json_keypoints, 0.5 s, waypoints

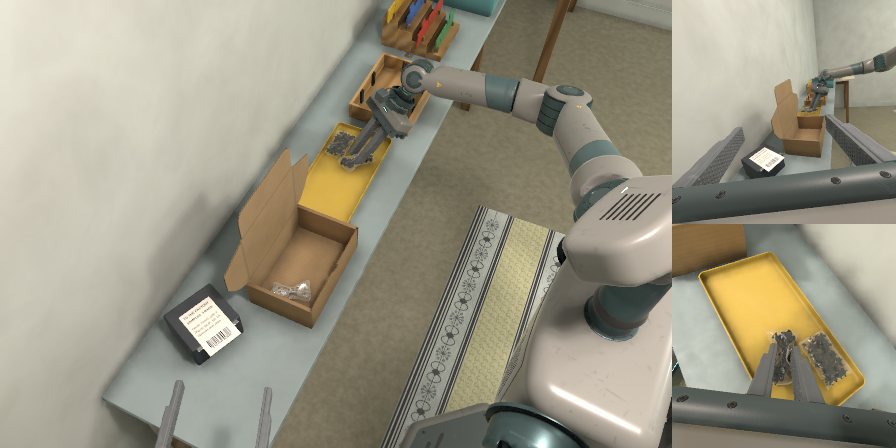R 662 -472 36, 35 46 -81, 83 -55 5, 22. L 505 273 292, 43 -90 -10, -90 -43 -3, 128. Camera 177 488 1242, 29 -50 -82, -87 -49 0
{"right": {"points": [619.4, -526.8, 133.3, 644.4, -460.2, 34.5, 679.1, -483.1, 36.6]}, "left": {"points": [453.3, 380.9, 304.6, 438.1, 241.5, 290.2, 571.7, 305.1, 294.1]}}

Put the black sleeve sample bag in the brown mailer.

{"right": {"points": [593.6, -485.7, 143.1, 658.2, -446.0, 46.8, 673.7, -493.0, 50.7]}, "left": {"points": [453.5, 381.1, 304.3, 438.4, 241.7, 290.0, 571.9, 305.3, 293.9]}}
